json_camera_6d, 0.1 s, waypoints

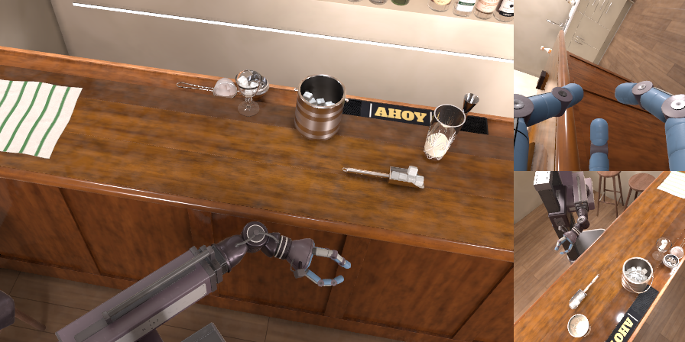R 222 256 1433, 94 34 5, -23 54 81, 35, tips 0 -25 146, 22 12 146, -22 12 146. Camera 2383, 1 -60 -80
{"arm": {"position": [0.222, 0.256, 1.433], "rotation": [-0.249, 0.774, -0.582, -0.233, 0.535, 0.812], "gripper": 0.035, "thumb": [0.000, -0.025, 0.146], "index": [0.022, 0.012, 0.146], "middle": [-0.022, 0.012, 0.146]}}

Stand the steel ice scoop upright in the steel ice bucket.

{"arm": {"position": [0.223, 0.227, 1.395], "rotation": [-0.248, 0.776, -0.580, -0.249, 0.528, 0.812], "gripper": 0.035, "thumb": [0.000, -0.026, 0.147], "index": [0.022, 0.013, 0.147], "middle": [-0.022, 0.013, 0.147]}}
